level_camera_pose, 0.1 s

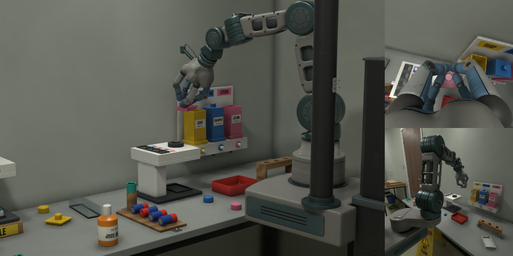R -32 226 1969, -45 77 46, 89 39 24, 15, tips 0 -9 157, 13 0 157, 0 25 157, -25 0 157. Base. Camera 528, 0 16 99, 100 1 0
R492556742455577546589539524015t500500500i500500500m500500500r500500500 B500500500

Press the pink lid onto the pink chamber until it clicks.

R501553753457575550590539519001t500502500i497500498m500497499r504500498
